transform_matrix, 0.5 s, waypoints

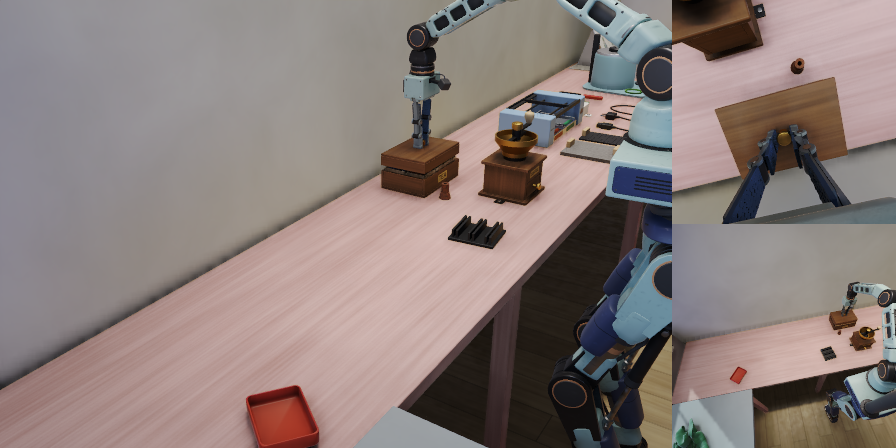R 642 -142 898, -1 1 -100, 9 100 1, 22. Base. Camera -99 1517 1504, 48 -77 -43, -86 -51 -3
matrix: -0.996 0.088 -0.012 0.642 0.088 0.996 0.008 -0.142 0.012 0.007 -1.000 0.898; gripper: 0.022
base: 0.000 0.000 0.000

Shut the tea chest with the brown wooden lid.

matrix: -0.997 0.079 0.002 0.642 0.079 0.997 -0.002 -0.144 -0.002 -0.002 -1.000 0.883; gripper: 0.000
base: 0.000 -0.001 0.000
